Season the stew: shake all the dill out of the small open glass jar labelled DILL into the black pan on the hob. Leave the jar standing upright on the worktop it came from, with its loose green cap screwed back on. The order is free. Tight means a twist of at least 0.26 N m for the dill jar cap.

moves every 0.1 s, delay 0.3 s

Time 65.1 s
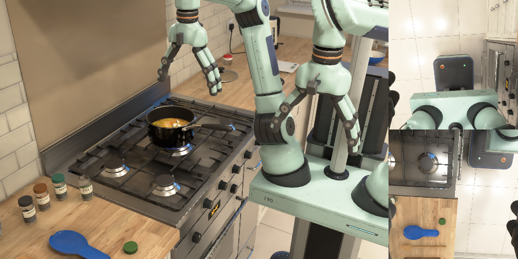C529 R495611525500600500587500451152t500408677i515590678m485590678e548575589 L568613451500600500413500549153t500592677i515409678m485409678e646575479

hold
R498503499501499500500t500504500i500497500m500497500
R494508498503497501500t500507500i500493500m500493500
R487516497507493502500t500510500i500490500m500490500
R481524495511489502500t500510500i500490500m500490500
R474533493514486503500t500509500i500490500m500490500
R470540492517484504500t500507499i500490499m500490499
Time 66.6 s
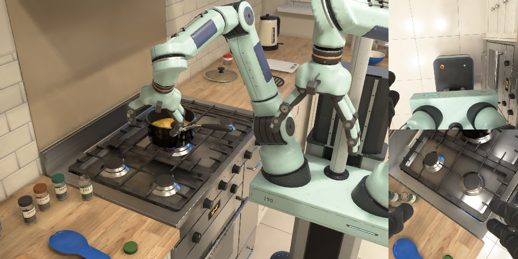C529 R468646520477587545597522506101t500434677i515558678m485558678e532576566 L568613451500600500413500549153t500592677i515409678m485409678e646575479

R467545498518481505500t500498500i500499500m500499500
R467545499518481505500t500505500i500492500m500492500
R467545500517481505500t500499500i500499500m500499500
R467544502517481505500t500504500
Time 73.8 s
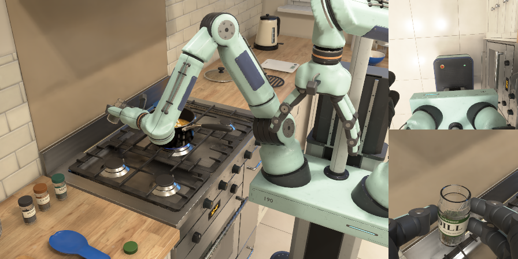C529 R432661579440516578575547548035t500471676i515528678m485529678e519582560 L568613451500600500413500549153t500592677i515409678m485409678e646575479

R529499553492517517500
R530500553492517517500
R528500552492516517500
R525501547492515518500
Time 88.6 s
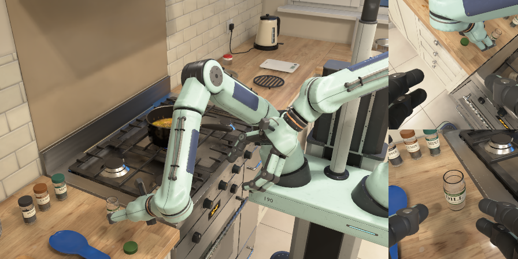C529 R447705491445563555578515560068t500454677i515544678m485544678e506606517 L530654471434575495466476591081t500554677i515451678m485451678e661572480

R503492486480516491500 L478531512495512514500
R503493485479517491500 L478532511494512514500t500498500e462514485
R503496484478518490500 L477535509494512515500e457522474
R502499485478518490500 L477537508494513516500
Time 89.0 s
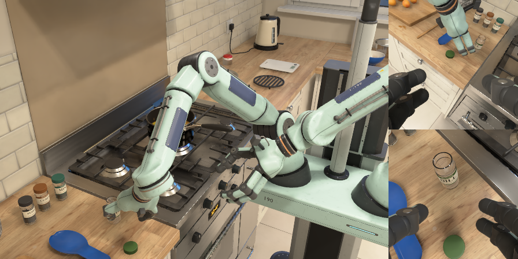C529 R450701484467583544592518534068t500454677i515544678m485544678e503603526 L520666476419559502486478597076t500551677i515453678m485453678e652574477

R501504487479518491500 L477538509494513516500
R501507490480516492500 L478538509494513516500
R500509494483513493500 L479538508494512515500
R500508497487510494500 L482535506495511514500
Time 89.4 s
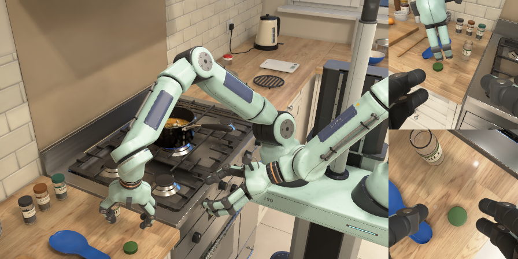C529 R451700478486596525599513508068t500454677i515544678m485544678e500603534 L512678480411545512505484599074t500549677i515453678m485453678e635583468

R500507499492506496500 L487528504496509511500e470539478
R500503500496503498500 L492519502498506508500e480527486
R501501501 L496509502499503504500e490515493
L499504500e497506497
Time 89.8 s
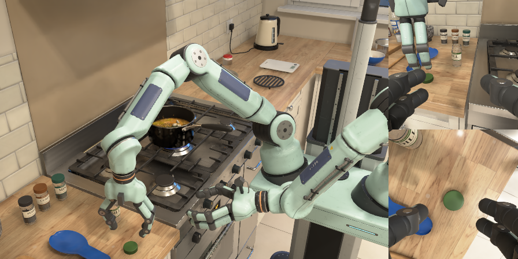C529 R452703474499600502599501485068t500454677i515544678m485544678e496603543 L502694484407525526526497597074t500549676i515453678m485453678e616600455

hold
hold
R500503501t500501500i500499500m500499500
R500508501t500504500i500496500m500496500
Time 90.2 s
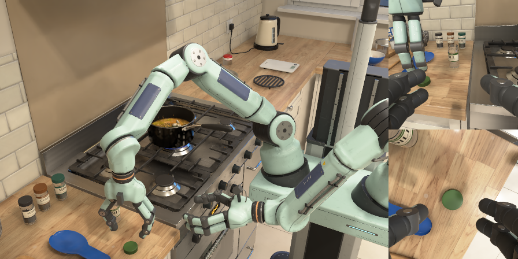C529 R452704474500600500599500484068t500454677i515544678m485544678e496604545 L501698484407521529530500596074t500549676i515453678m485453678e611608451

R499516501i500498500m500497500
R499521501t500513498i500491499m500490499
R499523501t500502500i500498500m500498500
R500522501t500507499i500494500m500494499
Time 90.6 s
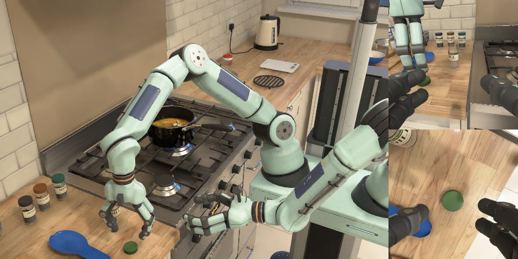C529 R452706474500600500599500484064t500456677i515542678m485542678e496604545 L501698484407521529530500596074t500549676i515453678m485453678e611608451

R500517501t500496501i500501501m500502500
R500511501
hold
R500501500
